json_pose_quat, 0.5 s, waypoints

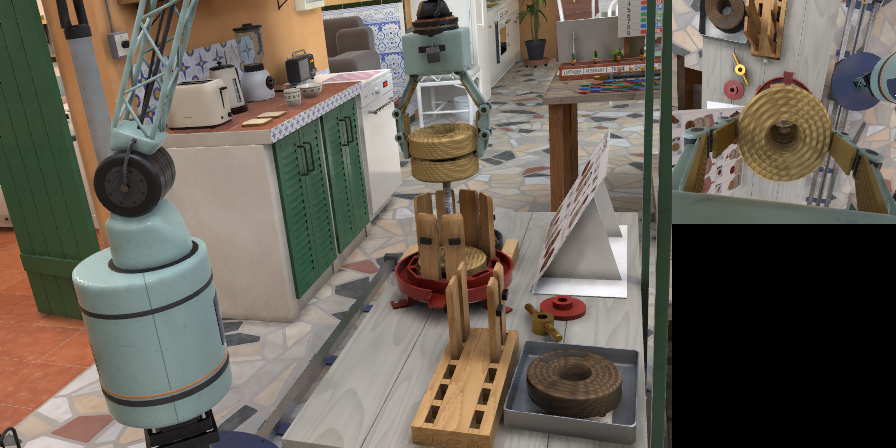R 638 -229 332, -1 -1 -100, -76 64 0, 139. Base. Camera 13 -1497 690, 27 91 -33, 94 -32 -13
{"arm": {"position": [0.638, -0.229, 0.332], "rotation": [0.009, 0.421, -0.907, 0.002], "gripper": 0.139}, "base": [0.000, 0.000, 0.000]}

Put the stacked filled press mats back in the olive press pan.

{"arm": {"position": [0.641, -0.228, 0.313], "rotation": [0.001, 0.421, -0.907, 0.000], "gripper": 0.128}}
